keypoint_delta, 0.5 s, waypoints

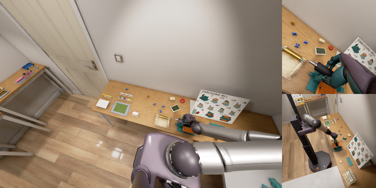R 386 850 275, 0 100 0, 29 0 96, 23, tips 15 28 124, 24 66 125, 6 67 125, -10 43 56, -22 42 51. Base. Camera 1822, 0 83 55, 100 0 0

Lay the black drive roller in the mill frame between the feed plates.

R580529490505499513497499485t504529489i498485495m499487494r500500500l500500500 B500500500
